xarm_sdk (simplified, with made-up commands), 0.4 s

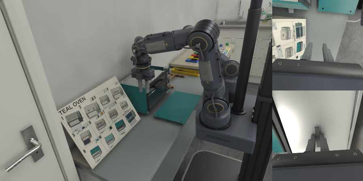R 557 24 179, 0 -1 -100, 100 1 0, 11. L 404 273 214, 0 0 -100, -100 0 0, 27. Base. Camera -62 1040 667, 50 -74 -45, -85 -52 -9
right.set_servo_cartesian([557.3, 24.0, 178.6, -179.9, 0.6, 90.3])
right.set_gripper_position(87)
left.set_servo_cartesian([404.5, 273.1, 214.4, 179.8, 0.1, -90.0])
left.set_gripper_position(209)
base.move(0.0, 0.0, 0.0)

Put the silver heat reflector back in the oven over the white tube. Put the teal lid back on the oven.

right.set_servo_cartesian([557.5, 23.3, 194.4, -180.0, 0.1, 90.4])
right.set_gripper_position(4)
left.set_servo_cartesian([403.9, 272.9, 215.2, 179.9, 0.1, -90.0])
base.move(0.0, -0.1, 0.0)
